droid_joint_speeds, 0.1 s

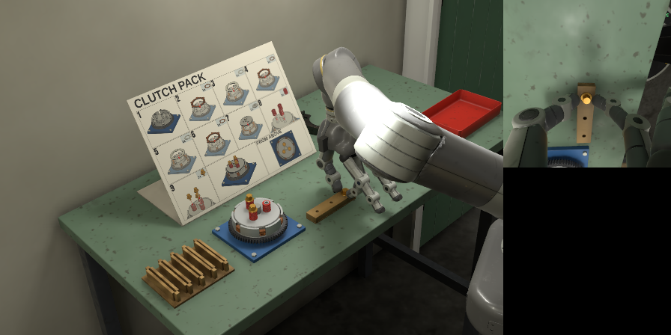R joints -53 56 -92 116 26 97 112, 485 -83 36, -7 3 -100, -93 36 8, 18, tips 0 -24 176, 30 122 160, 0 17 178, -30 124 157. Torso joints 623. Base. Camera 56 1055 897, 42 -72 -55, -88 -46 -7

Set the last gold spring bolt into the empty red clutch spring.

[0.00, 0.00, 0.00, 0.00, 0.00, 0.00, 0.00, 1.00, 0.000, 0.000, 0.000, 0.000, -0.023, 0.023, 0.000, 0.000, 0.000, 0.000, -0.013, 0.013, 0.000, 0.000, 0.000, 0.00]
